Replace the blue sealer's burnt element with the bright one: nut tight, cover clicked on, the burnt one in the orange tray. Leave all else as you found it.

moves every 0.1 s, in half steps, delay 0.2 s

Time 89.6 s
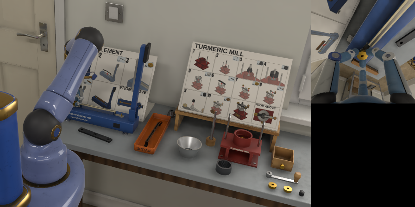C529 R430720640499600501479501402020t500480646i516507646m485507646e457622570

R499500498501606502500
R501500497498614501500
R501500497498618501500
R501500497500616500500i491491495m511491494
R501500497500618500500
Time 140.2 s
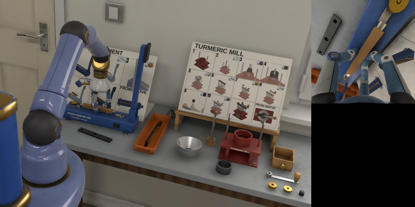C529 R457723635496600493527508596013t500479645i506510643m494509643e446619571

Rt500496501i501500500m498501500
Rt500489502i512504503m485505503
Rt500486503i516505504m480507504
Rt500485503i519507505m477508505
Rt500487502i520506505m477507505
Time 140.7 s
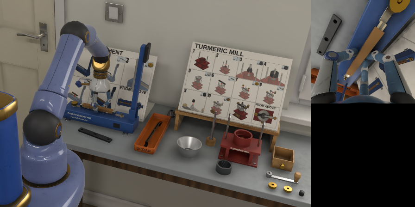C529 R457723635496600493527508596023t500474645i511511642m488511642e446619571

R499504498t500487501i524508505m475509505
R500490500t500487500i530512504m470512504
R501466497500500500500t500492500i532514502m469514502
R501436496504500499500t500499500i522511499m477512499
R497412491514500497500t500503500i499501500m502501500
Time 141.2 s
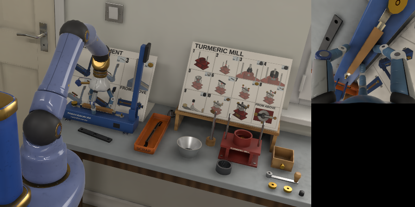C529 R457720634497600493527508596081t500454647i542522647m455523647e446617569

R494400483526500495500i489497500m513496500
R492398475534500495500t500502500i487495501m515494501
R491404467540500493500i493497500m509496500
R490412463544502492500
R490418459544502492500
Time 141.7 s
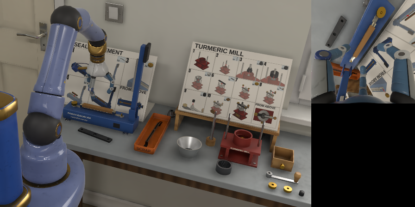C529 R456695630501598518527483595073t500457647i539522647m461522647e441597548

R490420457544500492500
R490422459544500492500i499500500
R492418458542500492500
R493412460542500492500
R496410463536500494500
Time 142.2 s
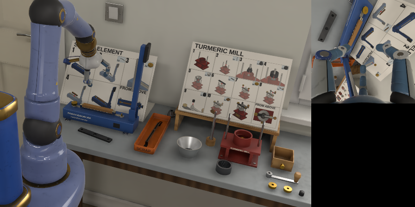C529 R454673620509583555525445580071t500457647i538522647m462522647e435586514

R497412465528500495500
R495426468518500496500
R494448470510500499500
R495470479
R499488490500500500500
